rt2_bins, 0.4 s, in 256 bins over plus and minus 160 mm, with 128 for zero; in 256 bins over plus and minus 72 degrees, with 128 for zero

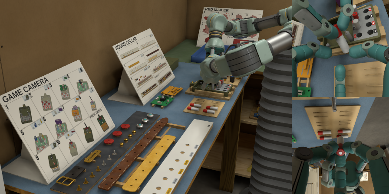R 422 77 145, -12 55 -82, -85 37 38, 8, tips 0 -12 146, 11 6 146, -10 6 146. L 424 115 116, 21 -83 -51, -97 -25 1, 30, tips 0 23 133, 19 -12 133, -20 -12 133. Base. Camera 70 1642 663, 37 -85 -38, -92 -40 0

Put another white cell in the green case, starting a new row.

0 117 107 109 93 124 114 255 128 128 128 128 128 128 128 128 128 135 153 115 148 156 150 195 128 129 128 129 127 128 126 127 128 128 128 128
